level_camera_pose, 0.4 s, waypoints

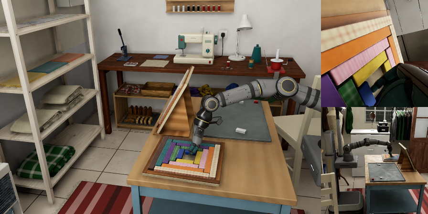R 115 668 1056, -33 87 36, -25 29 -93, 17, tips 13 19 104, 13 60 105, 5 36 62. Base. Camera 702, -1 40 92, 100 3 0
R529667514467587536475529407017t500500500i500500500m500500500 B500500500

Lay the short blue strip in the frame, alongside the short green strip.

R529667513467588535476529407017
